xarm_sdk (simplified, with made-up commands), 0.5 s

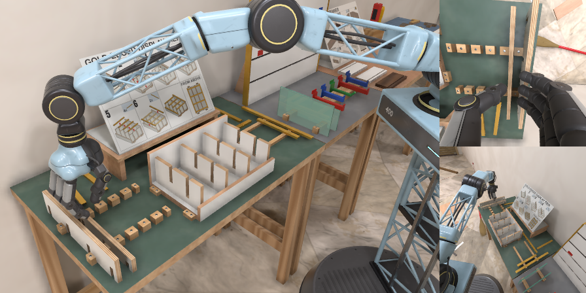R 989 31 123, 0 0 -100, 79 62 0, 21, tips 0 -24 176, 30 22 178, 0 21 178, -30 21 178. Base. Camera 794 798 768, -15 -82 -55, -99 15 3
arm.set_servo_cartesian([988.7, 31.0, 123.4, -179.9, 0.0, 128.1])
arm.set_gripper_position(120)
arm.move_thumb(0.0, -23.9, 175.7)
arm.move_index(30.3, 21.6, 178.4)
arm.move_middle(0.0, 20.9, 177.8)
arm.move_ring(-30.3, 21.5, 177.9)
base.move(0.0, 0.0, 0.0)

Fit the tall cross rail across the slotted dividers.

arm.set_servo_cartesian([1016.4, 51.9, 99.7, -180.4, -0.1, 128.1])
arm.set_gripper_position(124)
arm.move_thumb(0.0, -24.7, 176.0)
arm.move_index(30.3, 21.4, 178.9)
arm.move_middle(0.0, 21.0, 177.7)
arm.move_ring(-30.3, 21.6, 177.9)
